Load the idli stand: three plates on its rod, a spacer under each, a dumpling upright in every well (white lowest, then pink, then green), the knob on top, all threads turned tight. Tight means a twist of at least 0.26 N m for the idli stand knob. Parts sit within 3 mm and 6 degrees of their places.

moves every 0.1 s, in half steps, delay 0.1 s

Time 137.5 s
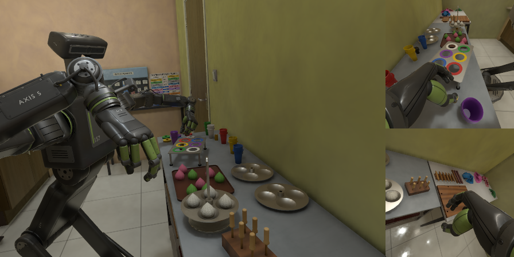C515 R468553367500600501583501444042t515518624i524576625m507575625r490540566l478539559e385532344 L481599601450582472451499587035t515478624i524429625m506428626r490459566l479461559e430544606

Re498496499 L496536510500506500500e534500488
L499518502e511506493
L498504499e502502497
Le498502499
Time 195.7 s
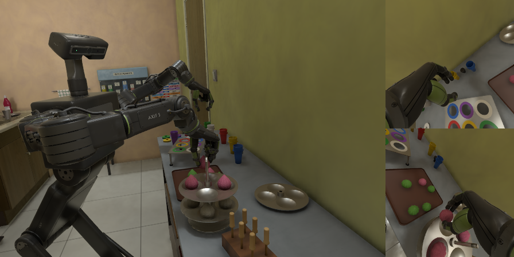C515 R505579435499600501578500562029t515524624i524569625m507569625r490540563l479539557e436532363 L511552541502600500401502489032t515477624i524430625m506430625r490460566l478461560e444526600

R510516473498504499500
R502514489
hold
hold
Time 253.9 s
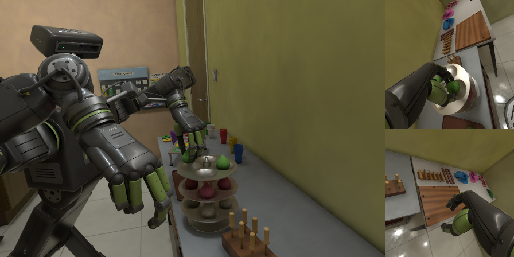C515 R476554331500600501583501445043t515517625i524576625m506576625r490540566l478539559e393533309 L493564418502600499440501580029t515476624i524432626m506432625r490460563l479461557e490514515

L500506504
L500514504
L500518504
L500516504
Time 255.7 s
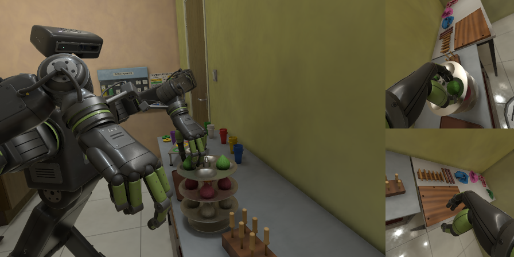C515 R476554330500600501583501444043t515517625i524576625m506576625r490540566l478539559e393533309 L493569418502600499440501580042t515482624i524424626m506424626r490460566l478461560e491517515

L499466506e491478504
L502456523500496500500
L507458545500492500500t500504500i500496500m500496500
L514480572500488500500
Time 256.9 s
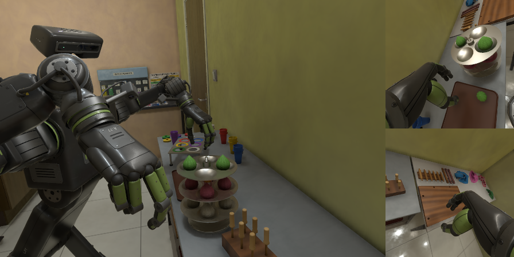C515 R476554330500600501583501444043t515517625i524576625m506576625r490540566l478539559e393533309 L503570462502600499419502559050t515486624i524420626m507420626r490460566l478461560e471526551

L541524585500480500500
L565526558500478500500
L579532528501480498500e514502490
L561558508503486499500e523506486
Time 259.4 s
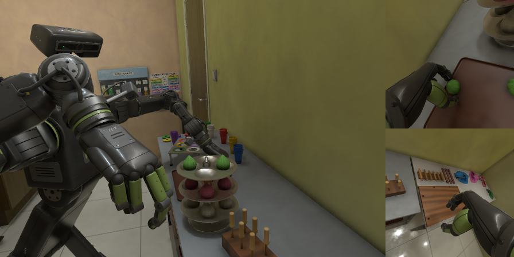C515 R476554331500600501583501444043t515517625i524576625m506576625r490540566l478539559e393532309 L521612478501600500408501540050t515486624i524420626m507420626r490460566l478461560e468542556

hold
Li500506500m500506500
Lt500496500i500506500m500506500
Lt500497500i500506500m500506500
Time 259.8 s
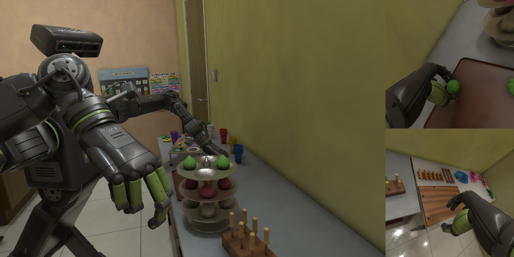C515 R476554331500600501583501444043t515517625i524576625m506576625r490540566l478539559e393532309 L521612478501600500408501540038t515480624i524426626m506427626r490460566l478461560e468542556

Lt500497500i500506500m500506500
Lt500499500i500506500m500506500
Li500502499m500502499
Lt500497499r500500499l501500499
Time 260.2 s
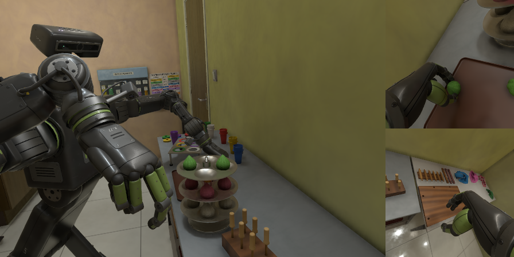C515 R476554331500600501583501444043t515517625i524576625m506576625r490540566l478539559e393532309 L521612478501600500408501540032t515480625i524432626m507433626r490460566l478461560e468542556

Lr500500498l501500498
Lt500495499i499501500r500500497
Lm500502500l500500498
hold
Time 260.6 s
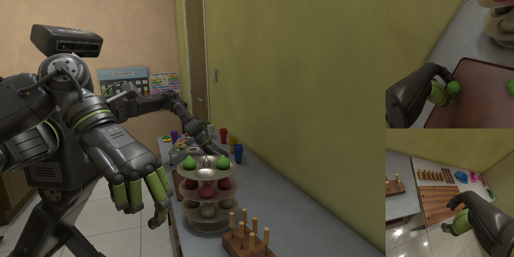C515 R476554331500600501583501444043t515517625i524576625m506576625r490540566l478539559e393532309 L521612478501600500408501540031t515478624i524431625m507432625r490460563l479461558e468542556

L497496501
L497482501
L500462500
L500436500
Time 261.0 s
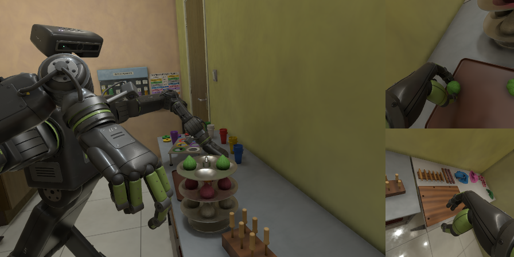C515 R476554331500600501583501444043t515517625i524576625m506576625r490540566l478539559e393532309 L521610478501600500408501540031t515478624i523432625m507432626r490460563l479461557e468541556

L498412499e490468505
L497398501e489464507
L497392501e490466505
L499390502
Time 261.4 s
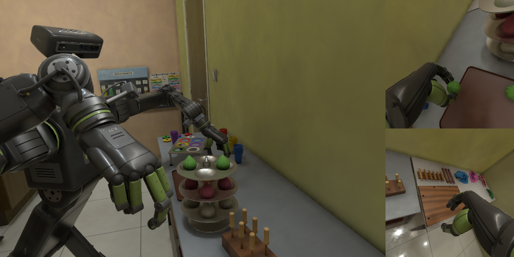C515 R476553331500600501583501444043t515517625i524576625m506576625r490540566l478539559e393533309 L521591478502600500408501540030t515478624i523432625m507433626r490460563l479461557e466536558

L498392499
L496392488
L489400472
L481428443
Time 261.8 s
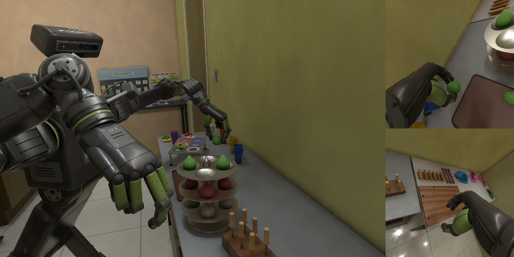C515 R476554331500600501583501444043t515517625i524576625m506576625r490540566l478539559e393532309 L520569476502600500408501540030t515477624i523432625m507433626r490460563l479461557e465529557

L475458416e548450443
L471482399
L471494396
L468500397499500502500
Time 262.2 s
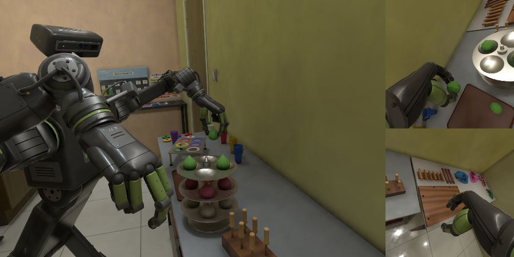C515 R476554331500600501583501444043t515517625i524576625m506576625r490540566l478539559e393532309 L515561458501600500408501540030t515477624i523432625m507433626r490460563l479461557e475519546

L468498400e546466408
L471498404e538466406
L473500412e530474410
L481510441
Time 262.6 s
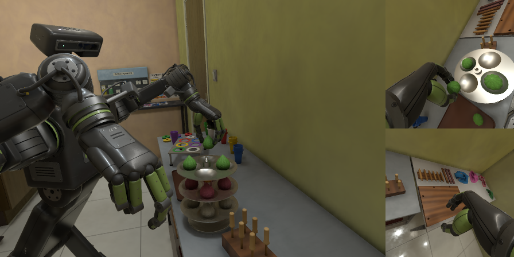C515 R476554330500600501583501444043t515517625i524576625m506576625r490540566l478539559e393532309 L509561436501600500408501540030t515477624i523432625m507433626r490460563l479461557e485512526

L489518472
L494514494
hold
hold
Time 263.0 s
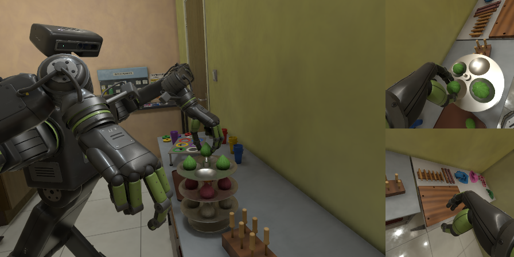C515 R476554330500600501583501444043t515517625i524576625m506576625r490540566l478539559e393532309 L507564429501600500408501540030t515477624i523432625m507433626r490460563l479461557e488511517

L499498502
hold
L499506502
L501514503
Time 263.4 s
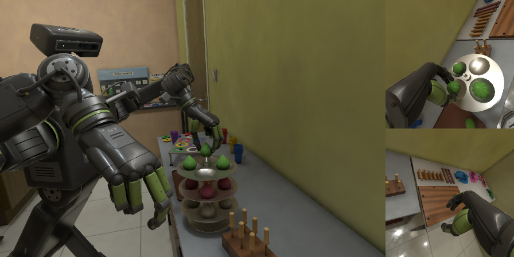C515 R476554330500600501583501444043t515517625i524576625m506576625r490540566l478539559e393532309 L507564429501600500408501540030t515477624i523432625m507433626r490460563l479461557e488512517

L501518503
L501516503
L499514502
L499512502t500498500i500501500
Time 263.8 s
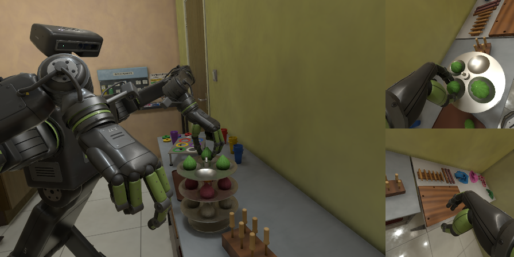C515 R476554330500600501583501444043t515517625i524576625m506576625r490540566l478539559e393532309 L508568429501600500408501540030t515477624i523432625m507433626r490460563l479461557e489513517

L498506503t500499500m500501500
Lt500501500i500499500m500499500
L498498503t500503500i500496500m500496500
Lt500505500i500494500m500494500
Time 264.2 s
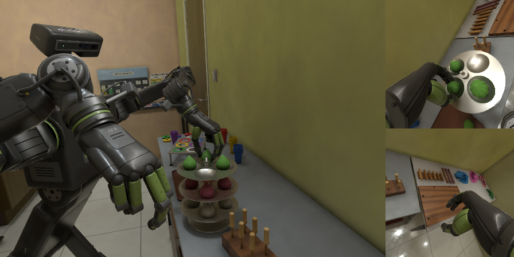C515 R476554330500600501583501444043t515517625i524576625m506576625r490540566l478539559e393532309 L507569429501600500408501540031t515478624i523431625m507432626r490460563l479461557e490514517

Li500494500m500492500r500500502l500500501
Lt500502500i500496500l500500502
hold
Lr500500502l500500502
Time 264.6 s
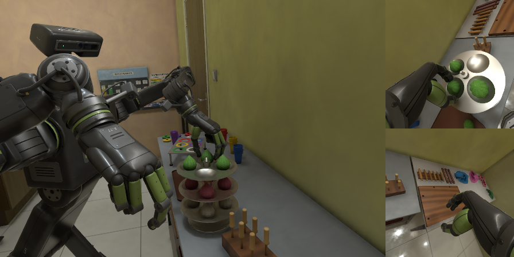C515 R476554330500600501583501444043t515517625i524576625m506576625r490540566l478539559e393532309 L507569429501600500408501540043t515482624i523425626m507424626r491460565l479461558e490514517

hold
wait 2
L499482502
L497464505
L490450515498506499500
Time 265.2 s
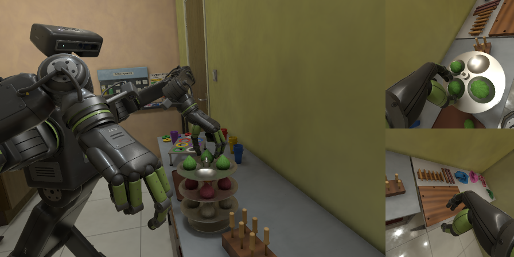C515 R476554330500600501583501444043t515517625i524576625m506576625r490540566l478539559e393532309 L507567429501600500408501540043t515482624i523424626m507424626r491460566l479461560e489514517

L485448528494514501500t500504501i500496500m500497500
L478464543493524503500e474504564
L471486553492532505500t500503500e468518581
L468498558491534506500
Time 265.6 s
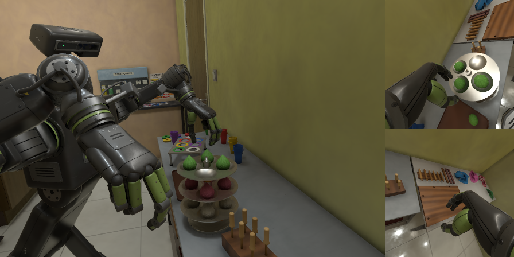C515 R476554330500600501583501444043t515517625i524576625m506576625r490540566l478539559e393532309 L504559435499600497414501552049t515485625i524421625m507421626r491460566l479461560e485512526

L468498558491534506500
L468498558491536506500
L469502556493536507500
L471518553494534510500
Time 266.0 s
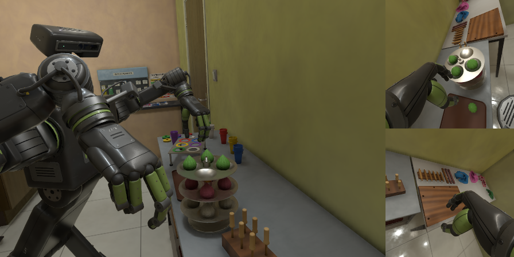C515 R476554331500600501583501444043t515517625i524576625m506576625r490540566l478539559e393532309 L497559448494599491431502572050t515486624i524421625m507421626r491460566l479461560e477520544

L475540548495532508500
L483568534496526507500
L491592518497518505500
L496604507498514503500
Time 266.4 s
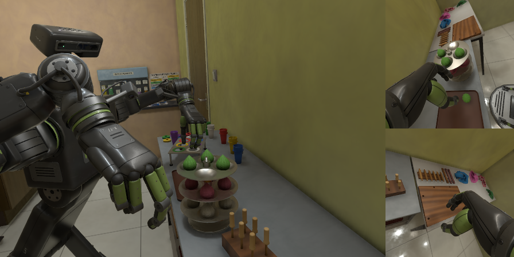C515 R476554331500600501583501444043t515517625i524576625m506576625r490540566l478539559e393532309 L492570456486598490447501585050t515486624i524421625m507421626r491460566l479461560e469530555

L499604502499510502500e502528501
L500598500499506502500
L497588501499506502500
L496568502
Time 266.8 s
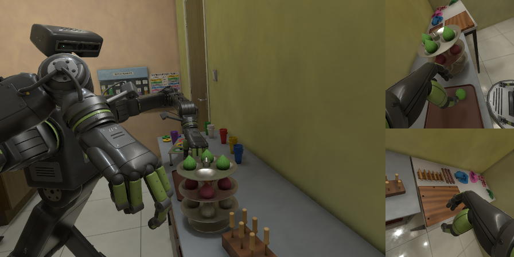C515 R476554330500600501583501444043t515517625i524576625m506576625r490540566l478539559e393532309 L492592456483598490454501589050t515486624i524421625m507421626r491460566l479461560e469538555

L499544502
L499520502
hold
hold
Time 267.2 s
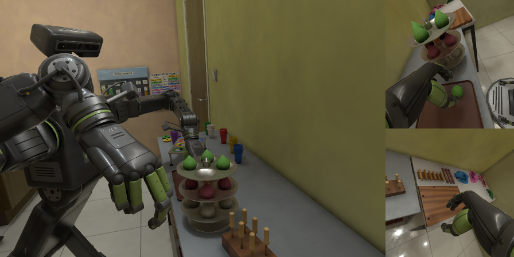C515 R476554331500600501583501444043t515517625i524576625m506576625r490540566l478539559e393532309 L492601456483598491455501589050t515486624i524421625m507421626r491460566l479461560e470542555

hold
L499510502
L499524502
L497538501498502499500
L497544501
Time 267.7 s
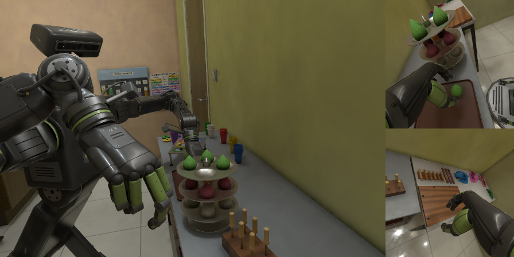C515 R476554330500600501583501444043t515517625i524576625m506576625r490540566l478539559e393532309 L492604456483598490455501589050t515486624i524421625m507421626r491460566l479461560e470543555

L499536502
L499524502
L499512502
hold
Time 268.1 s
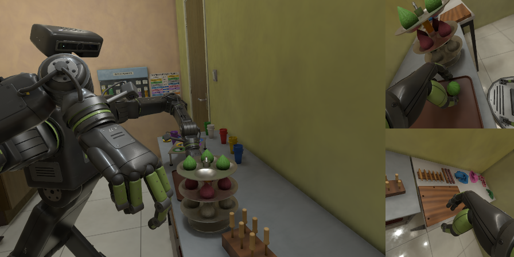C515 R476554331500600501583501444043t515517625i524576625m506576625r490540566l478539559e393532309 L492611456483598490455501590050t515486624i524421625m507421626r491460566l479461560e470546554

L499498502501500498500
Lt500494500i500505500m500506499
hold
Li500505500m500506500
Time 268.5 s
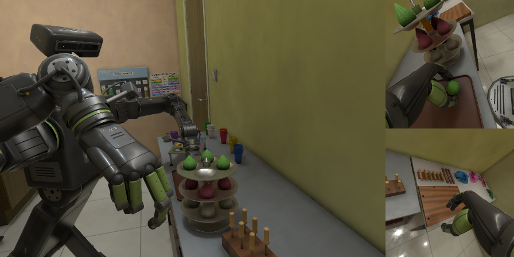C515 R476554331500600501583501444043t515517625i524576625m506576625r490540566l478539559e393532309 L492612456483598491455501590048t515485624i524422626m507422626r491460566l479461560e471546554

Lt500496500i500505500m500505500
Lt500496500i500505500m500505500
Lt500496500i500505500m500505500
Lt500496500i500505500m500505500
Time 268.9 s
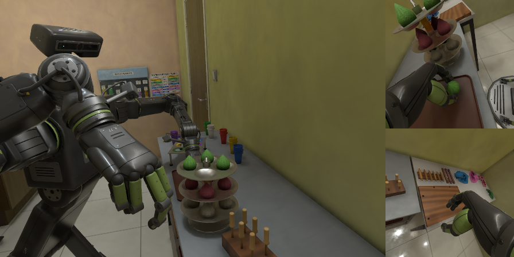C515 R476554331500600501583501444043t515517625i524576625m506576625r490540566l478539559e393532309 L492612456483598491455501590034t515478624i524429626m507430625r491460566l479461560e471546554

Lt500501500i500506500m499500500
Lt500501500i500506500m500499500
Lt500496499i500501499m500502499
Lt501494499r500500498l500500498
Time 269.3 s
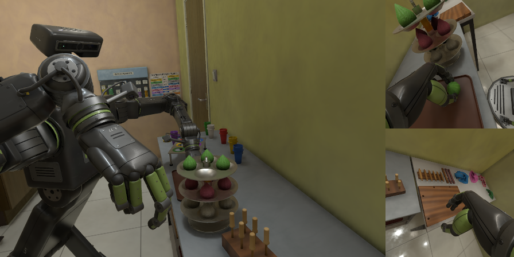C515 R476554331500600501583501444043t515517625i524576625m506576625r490540566l478539559e393532309 L492612456483598490455501590031t515479625i524434626m506431625r491460566l479461560e471546554

Lm500503499
Lm500502500r500500498l501500498
L497498501i500502500r499499498
hold
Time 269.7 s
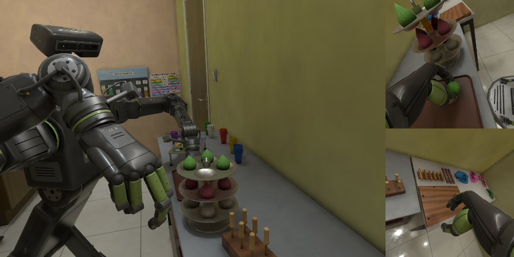C515 R476554331500600501583501444043t515517625i524576625m506576625r490540566l478539559e393532309 L492612456483598491455501590030t515477624i524433625m506432625r491460564l479461558e471546554

L497496501
L497482501
L499466502
L498442503
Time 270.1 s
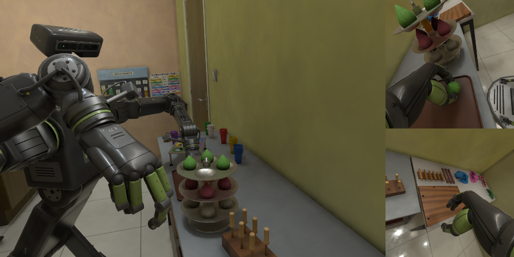C515 R476554331500600501583501444043t515517625i524576625m506576625r490540566l478539559e393532309 L492611456483598490455501590029t515477624i524433625m507432626r490459563l479461557e471546554

L496420502e493468507
L497406501e491464506
L498398499500498500500e494466506
L497398501e496468500
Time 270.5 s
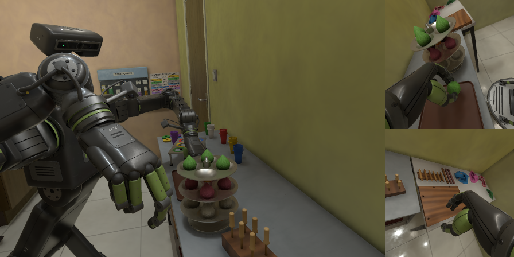C515 R476554331500600501583501444043t515517625i524576625m506576625r490540566l478539559e393532309 L492595456484598490455501589029t515477624i524433625m507432626r490459563l479461557e469540556

L499396502e497468501
L499396502e500468496
L499394497500498500500e504464493
L501404484501496503500e518460476
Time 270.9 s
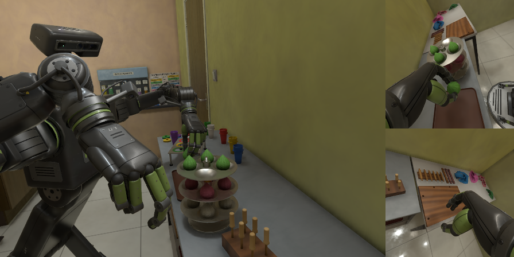C515 R476553331500600501583501444043t515517625i524576625m506576625r490540566l478539559e393532309 L492573456484598490454501589028t515476624i524433625m507433626r490459563l479461557e468533556

L505412465501496503500
L513438437500494500500
L520466416500492500500
L521486402500492500500
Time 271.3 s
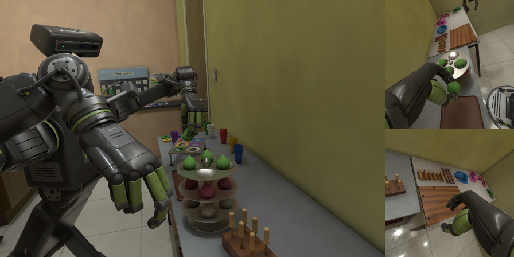C515 R476554331500600501583501444043t515517625i524576625m506576625r490540566l478539559e393532309 L494555449483598490451501587028t515476624i524433625m507433626r490459563l479461557e474524548

L522496401500492500500e550466413
L521500402498492499500
L520498404498492499500
L520498404498492499500
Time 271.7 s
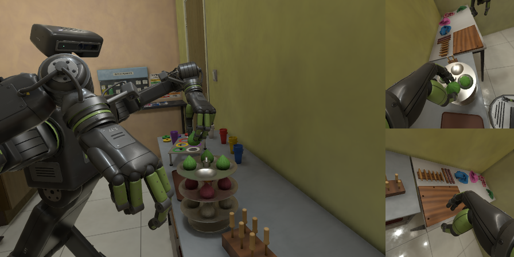C515 R476554330500600501583501444043t515517625i524576625m506576625r490540566l478539559e393532309 L499554427483598489446500584028t515476624i524433625m507433626r490459563l479461557e485517529

L520502408498490499500
L515522427498492499500e517494428
L510542450498494499500
L507544478
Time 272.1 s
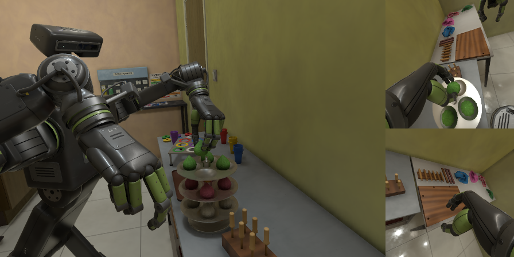C515 R476554330500600501583501444043t515517625i524576625m506576625r490540566l478539559e393532309 L503556407484598488441500581028t515476624i524433625m507433626r490459563l479461557e491514510

L501534498
L499518506
hold
hold
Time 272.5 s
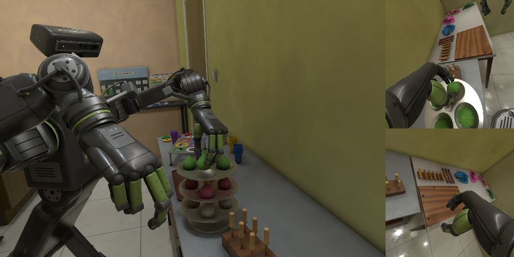C515 R476554331500600501583501444043t515517625i524576625m506576625r490540566l478539559e393532309 L504563404484598487440501580028t515476624i524433625m507433626r490459563l479461557e493517507

hold
L499506502
L501514503
L501518503
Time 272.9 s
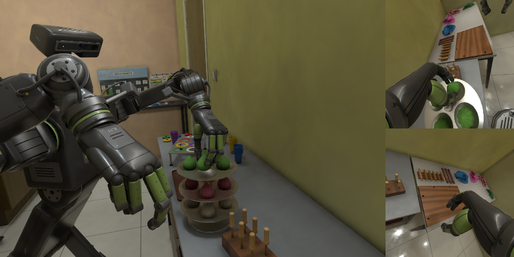C515 R476554330500600501583501444043t515517625i524576625m506576625r490540566l478539559e393532309 L504564404484598487440501580028t515476624i524433625m507433626r490459563l479461557e493517507

L501516503
L498514503
L498512503t499498500l500500499
Lt500499500i500501500m500501500l500500499
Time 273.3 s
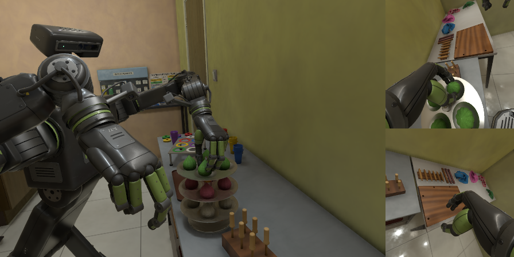C515 R476554330500600501583501444043t515517625i524576625m506576625r490540566l478539559e393532309 L504568404484598487440501580028t515476624i524433625m507433625r490459563l479461557e493520507

Lt500501500i500499500m500499500l500500501
Lt500503500i500496500m500496500l500500501
Lt500505500i500494500m500494500
Lt500505500i500492500m500493500r500500502l500500501
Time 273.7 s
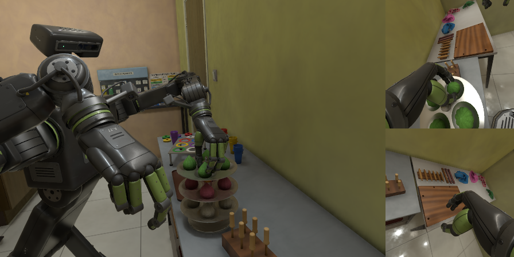C515 R476554330500600501583501444043t515517625i524576625m506576625r490540566l478539559e393532309 L504569404484598487440501580030t515477624i524432625m507431626r490459563l478461557e494520507

hold
Ll501500501
Lr500500502l501500501
hold
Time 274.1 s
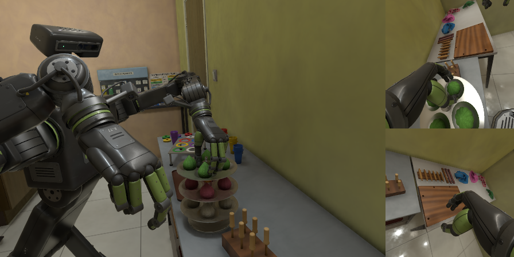C515 R476554330500600501583501444043t515517625i524576625m506576625r490540566l478539559e393532309 L504569404484598487440501580043t515482624i524424625m507424626r490459565l479461559e494520507

Ll500500501
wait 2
L498482503
L501464506
L521452516501500498500e493478507
L541454528501498498500t500502500i500498500m500498500
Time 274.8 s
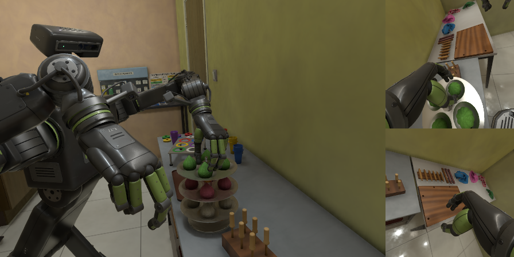C515 R476554330500600501583501444043t515517625i524576625m506576625r490540566l478539559e393532309 L505565405484598487440501580043t515482624i524424625m507424626r490459566l478461560e493519508

L565474548502494497500
L577498562502492497500t500501500
L568510580502492497500
L549510595502494497500e484514563
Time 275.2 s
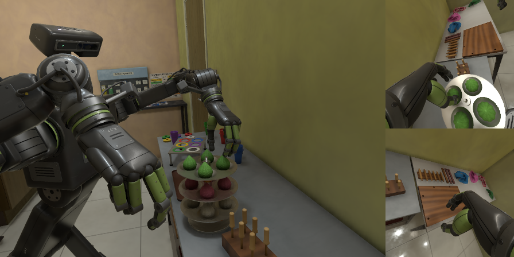C515 R476554330500600501583501444043t515517625i524576625m506576625r490540566l478539559e393532309 L517560414487598488437501578046t515484624i524423625m507423626r490459566l478461560e492518513

L534510604504494498500
L527510607504492498500
L524512605504492498500
L526512606505494496500
